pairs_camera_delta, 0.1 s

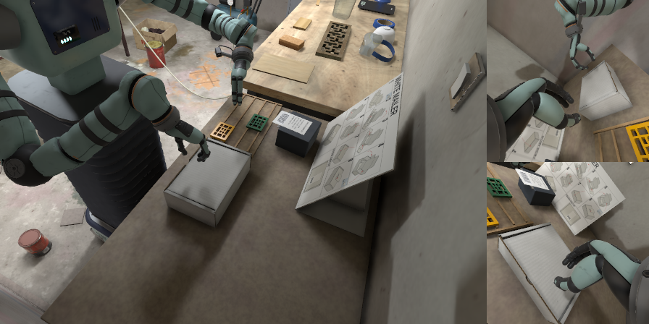R -132 -21 706, -13 62 78, 97 23 -2, 27, tips 13 20 104, 17 58 105, 4 61 105. L -20 -185 820, -4 90 44, 0 -44 90, 22, tips 13 -23 104, 18 -57 105, 3 -58 105. Base. Camera 665, 6 -66 -75

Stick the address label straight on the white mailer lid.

R: position x=+4 y=+9 z=-15 rotation rx=+1.4 ry=-4.1 rz=-8.3 grip=-17 thumb thumb_x=+1 thumb_y=+16 thumb_z=-4 index index_x=+0 index_y=-10 index_z=-2 middle middle_x=+0 middle_y=-6 middle_z=-1 | L: position x=+15 y=-10 z=+4 rotation rx=+2.4 ry=-4.4 rz=-7.3 grip=+3 thumb thumb_x=+0 thumb_y=+3 thumb_z=+1 index index_x=+0 index_y=-1 index_z=+0 middle middle_x=+0 middle_y=+0 middle_z=+1 | base forward=+0 left=+0 turn_left=+0.0
